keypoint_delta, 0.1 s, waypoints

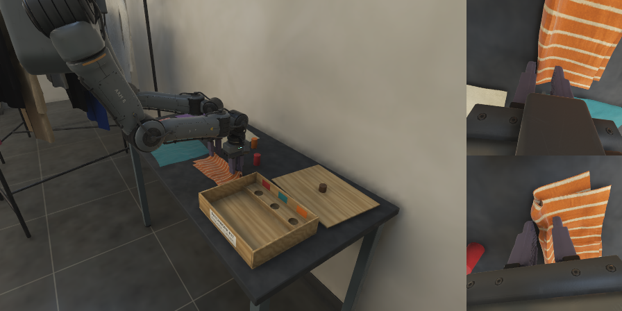R 14 602 975, 0 100 0, -83 0 -55, 25. L -79 601 1118, 1 100 0, -83 1 -55, 25. Base. Camera 1402, 0 48 88, 100 -1 0

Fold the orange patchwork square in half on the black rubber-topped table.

R500484501500501499501501498 L501485500497500499497501499 B500500500
